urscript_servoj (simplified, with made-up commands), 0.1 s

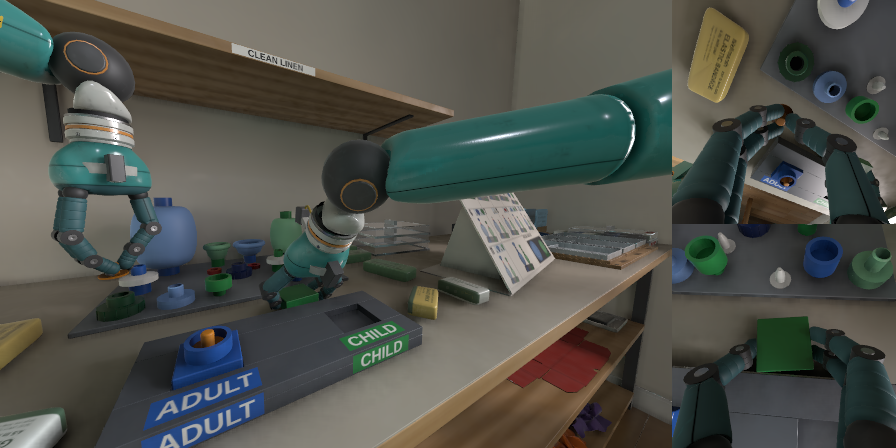R joints 109 28 -83 101 47 -57 149, 504 178 26, 41 49 -76, 77 -64 0, 50, tips 0 -34 145, 12 34 147, -12 33 147. L joints 79 113 -51 127 -75 78 23, 385 382 104, 0 0 -100, 96 -27 0, 0, tips 0 9 145, 12 -8 146, -12 -7 147. Torso joints 359. Base. Camera 181 24 184, 96 26 -11, 26 -97 0
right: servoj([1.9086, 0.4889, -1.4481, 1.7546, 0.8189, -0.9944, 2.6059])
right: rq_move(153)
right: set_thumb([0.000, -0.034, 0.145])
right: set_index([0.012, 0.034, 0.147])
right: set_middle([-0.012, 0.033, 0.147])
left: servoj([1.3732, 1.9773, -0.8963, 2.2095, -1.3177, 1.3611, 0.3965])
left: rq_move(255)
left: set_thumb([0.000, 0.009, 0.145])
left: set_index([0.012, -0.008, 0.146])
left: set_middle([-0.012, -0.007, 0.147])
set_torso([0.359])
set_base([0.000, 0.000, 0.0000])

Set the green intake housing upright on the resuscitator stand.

right: servoj([1.9199, 0.4943, -1.4376, 1.7624, 0.8352, -1.0044, 2.6010])
right: rq_move(183)
right: set_thumb([0.000, -0.017, 0.141])
right: set_index([0.012, 0.021, 0.144])
right: set_middle([-0.012, 0.021, 0.144])
left: set_thumb([0.000, 0.005, 0.143])
left: set_index([0.012, -0.005, 0.145])
left: set_middle([-0.012, -0.004, 0.145])
